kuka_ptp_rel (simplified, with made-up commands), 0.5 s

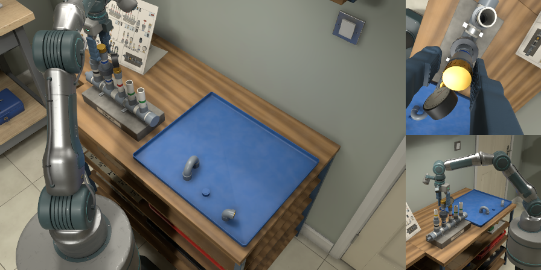R joints -40 34 69 0 77 117, 519 409 271, 0 0 -100, 98 22 0, 46. Torso joints 96. Base. Camera -138 -607 1209, 48 40 -78, 65 -76 1

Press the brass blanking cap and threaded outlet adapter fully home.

PTP_REL {A1 0.17, A2 -0.04, A3 -0.18, A4 0.00, A5 0.19, A6 -0.17}
